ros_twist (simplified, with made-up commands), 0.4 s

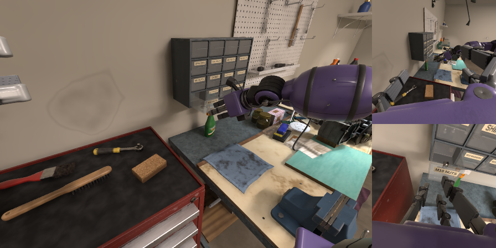R 602 -484 154, 82 0 -57, 0 -100 0, 27. L 523 30 380, 24 -97 -7, -93 -25 26, 128. Camera 170 -50 439, 72 -48 -50, -55 -84 0

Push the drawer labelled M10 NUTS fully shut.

right_twist: {linear: {x: 0.130, y: 0.001, z: 0.000}, angular: {x: 0.00, y: 0.00, z: 0.00}}
right_gripper: {position: 0.027}
left_twist: {linear: {x: 0.000, y: 0.000, z: 0.000}, angular: {x: 0.00, y: 0.00, z: 0.00}}
left_gripper: {position: 0.128}
